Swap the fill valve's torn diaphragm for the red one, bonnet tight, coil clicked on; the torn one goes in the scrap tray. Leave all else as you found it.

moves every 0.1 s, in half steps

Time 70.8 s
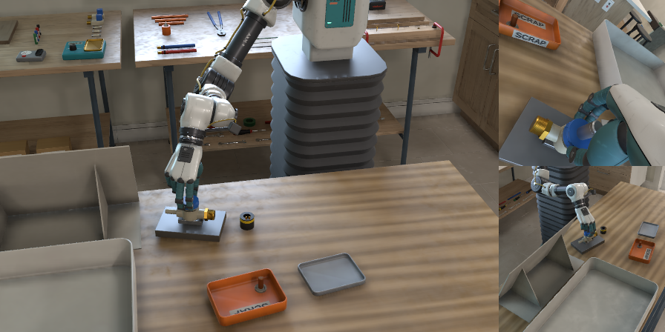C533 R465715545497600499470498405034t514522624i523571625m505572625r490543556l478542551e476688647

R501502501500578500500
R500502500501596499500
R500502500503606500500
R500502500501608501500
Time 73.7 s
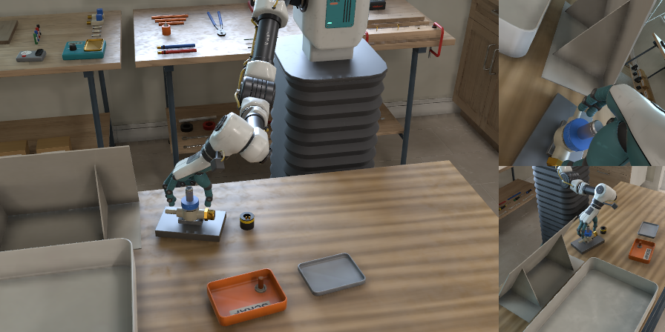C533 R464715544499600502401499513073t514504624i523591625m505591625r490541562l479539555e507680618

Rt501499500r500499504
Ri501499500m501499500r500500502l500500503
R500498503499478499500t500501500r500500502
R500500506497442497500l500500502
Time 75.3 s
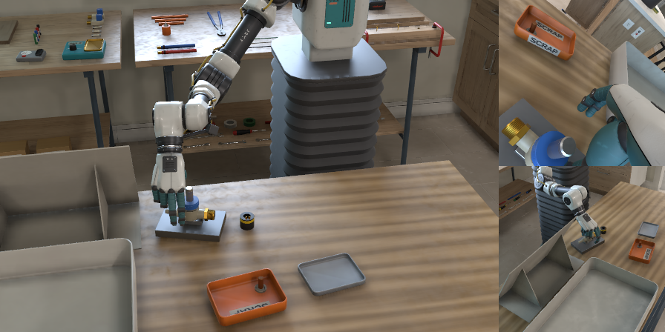C533 R458715535500600500505500400072t514503624i524590626m506590625r490540566l478539560e475680636

R517496496499498499500
R520496513
R522496520499496499500t505503501
R526496522500496500500t508502501
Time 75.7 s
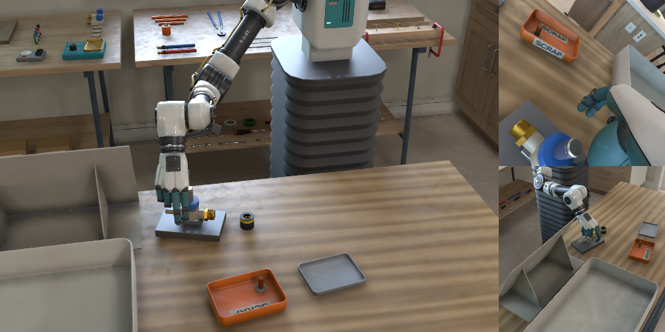C533 R461715537500600500508500400072t508503624i524590626m506590625r490540566l478539560e475681637

R532496516500496500500t510502501
R537496510500496500500t511503501
R538498503500496497500t512506501
R538496494500496497500t511509501
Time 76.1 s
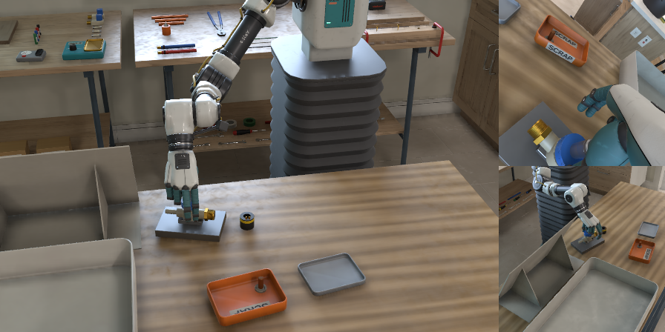C533 R466715539500600500512500401078t517497624i524590626m506590625r490540566l478539560e475682640

R533496485t508512501
R526498481500496500500t503512501
R519498479500496500500t499511501
R509498478500494500500t496507500
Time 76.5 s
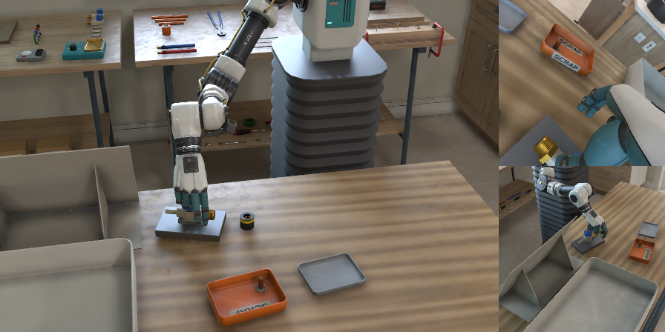C533 R471715535500600500514500401066t522509625i524590626m506590625r490540566l478539560e479683636

R503496479500496500500t495503500
R498496479500494500500t494500500
R492496482499494501500t493499500
R485498486499494501500t493497500
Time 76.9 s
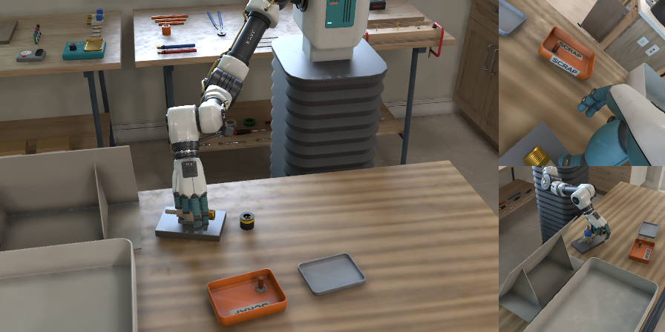C533 R470715530500600500518500402064t520510625i524590626m506590625r490540566l478539560e482681631

R480498492500494500500t492496500
R474498495500494500500t492494499
R473498502500494500500t492492499
R472498510499494501500t493489499
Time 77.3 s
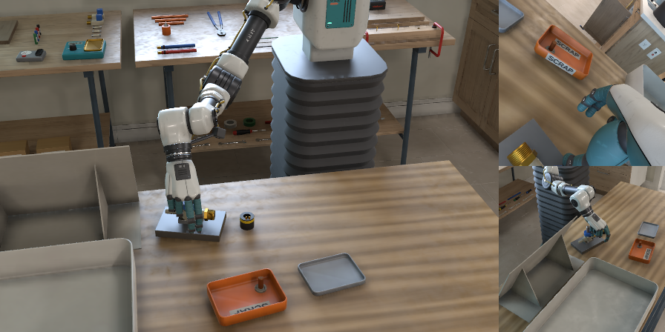C533 R466715529501600500522500402062t514512625i524590626m506590625r490540566l478539560e482678628

R475498518500494500500t495488499
R481498523500494500500t497486499
R490500529500494500500t500487499
R497498530500494500500t504489499
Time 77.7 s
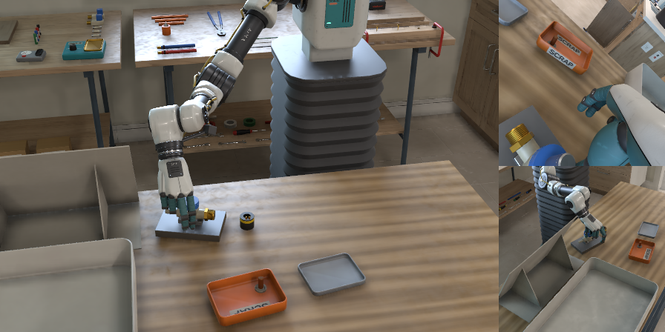C533 R462715532500600500525500403073t508502624i524590626m506590625r490540566l478539560e478677631

R505498530500494500500t506492499
R511496526500494500500t507496499
R518498525500496500500t507500500
R524498522500496500500t508502501
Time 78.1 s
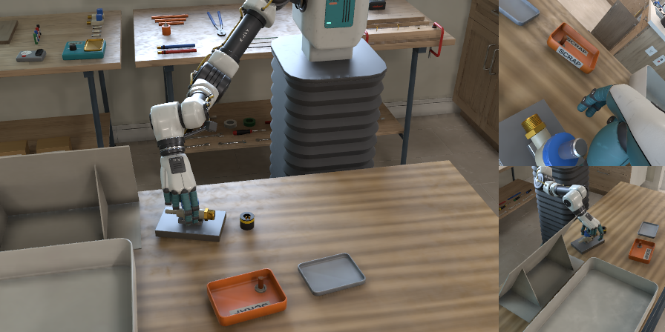C533 R464716537500600500529500404079t510496623i524590626m506590625r490540566l478539560e474679636

R529496519500496500500t508504501
R533496511500494500500t508506501
R534496504t508507501
R535496494499496499500t506509501
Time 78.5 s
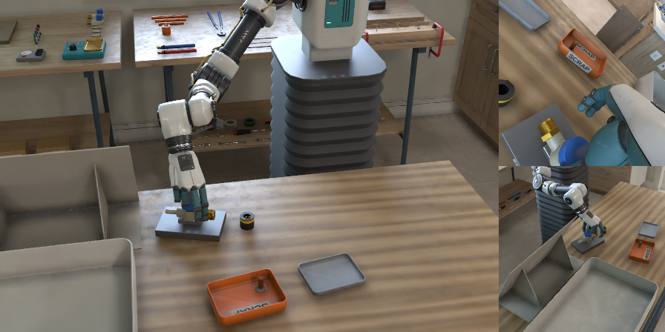C533 R469716539500600500533500405077t519498624i524590626m506590625r490540566l478539560e474681639

R531496487499496499500t503509500
R525496482500494500500t500509500
R516496480500494500500t498508500
R511496480500494500500t496506501
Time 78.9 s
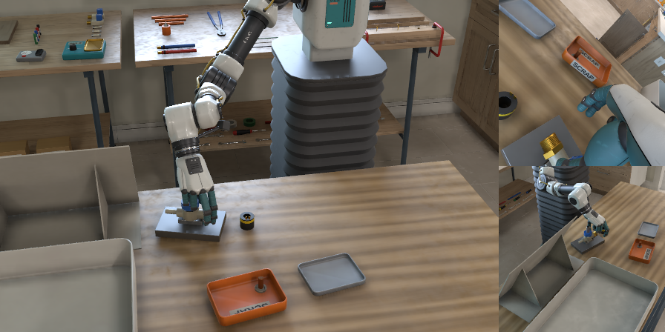C533 R473716536500600500536500407070t521504624i524590626m506590625r490540566l478539560e478681635

R503496479500494500500t494505501
R496496478500494500500t493504501
R489498479499494501500t492502500
R484498482499494501500t491500500
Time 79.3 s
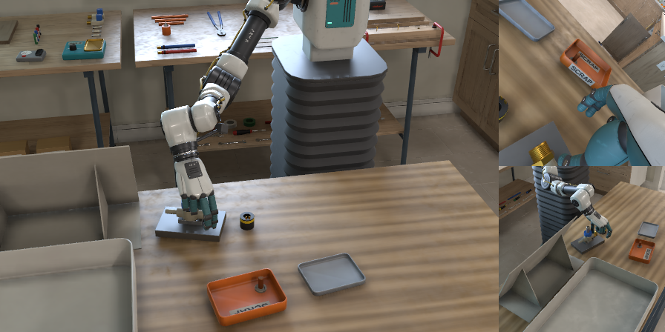C533 R473716531501600500539500408065t520510625i524590626m506590625r490540566l478539560e482679630

R478498488499494501500t490498499
R474498495500494500500t491495499
R472498504500494500500t493493499
R474498511500494500500t496491499
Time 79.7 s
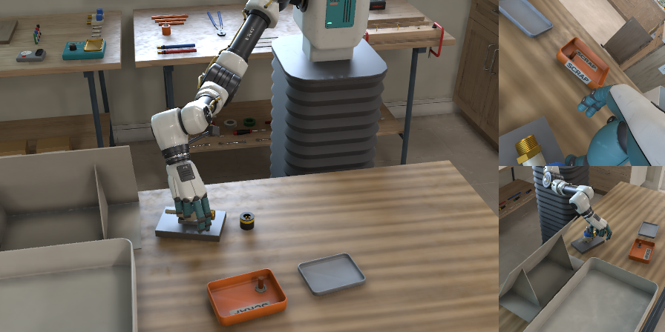C533 R469716530501600500543500410063t511512624i524590626m506590625r490540566l478539560e481675626

R477498517499494501500t498489499
R482498522499494501500t501488499
R488498527500494500500t504488500
R496498531500494500500t506490500
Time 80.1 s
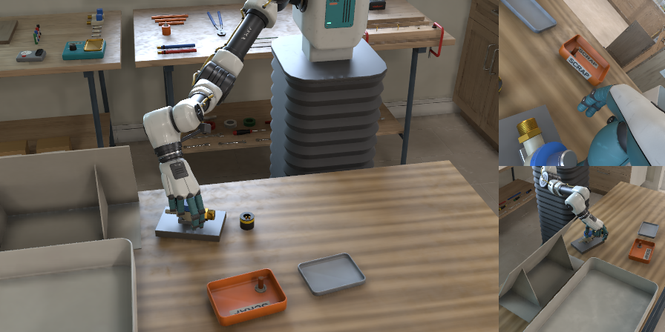C533 R465716533500600499546499411072t507503624i524590626m506590625r490540566l478539560e478675628

R503498532500494500500t507493500
R510498531500494500500t509496500
R515496525t509499501
R513496515t509501501
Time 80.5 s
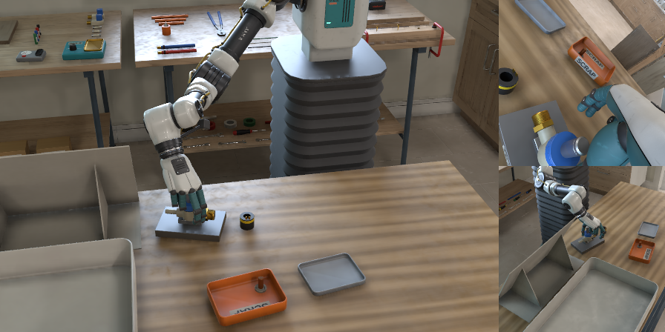C533 R466716538500600499550500413079t512496623i524590626m506590625r490540566l478539560e474677633

R510496507501500499500t509504501
Rt508507501
Rt507508501
R507496501t506510501
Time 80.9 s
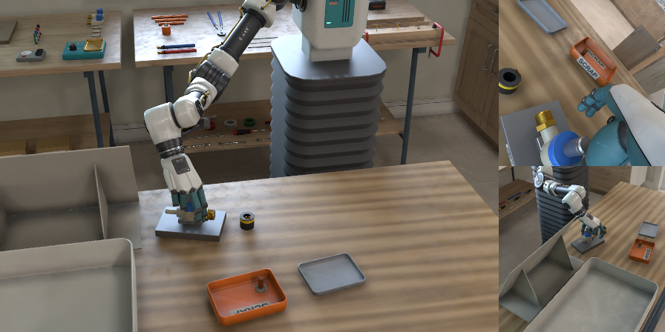C533 R466716538500600500550500413079t516496624i524590626m506590625r490540566l478539560e474677634

Rt505511501
R516494506t505512501
R524494509t505513501
R532494510t505514500
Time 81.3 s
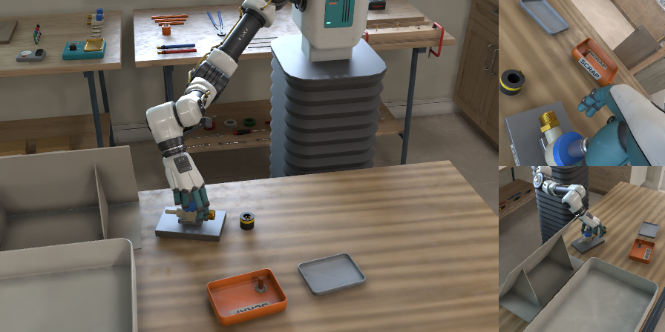C533 R467716540500600500550500413077t517497624i524590626m506590625r490540566l478539560e473677635

R534494504t504516500
R534494499t501516500
R531494490t498515500
R524494486t495512500
